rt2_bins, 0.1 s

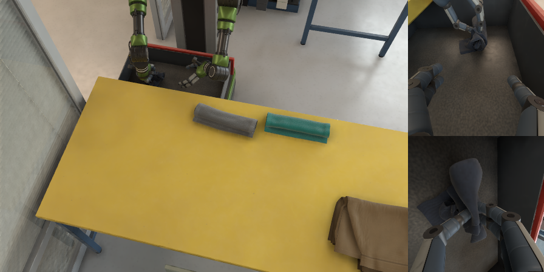R 313 -134 718, -55 1 -83, -83 3 55, 6, tips 0 -15 146, 12 8 148, -12 8 149. L 301 47 733, 9 -82 -57, -99 -1 -14, 109, tips 0 64 146, 12 -63 146, -12 -63 146. Base. Camera 1441 471 2328, -45 -14 -88, -23 97 -3

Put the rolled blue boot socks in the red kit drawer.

0 129 128 127 128 127 128 255 128 128 128 128 128 128 128 128 128 128 128 128 128 128 128 33 128 128 128 128 128 128 128 128 128 128 128 128
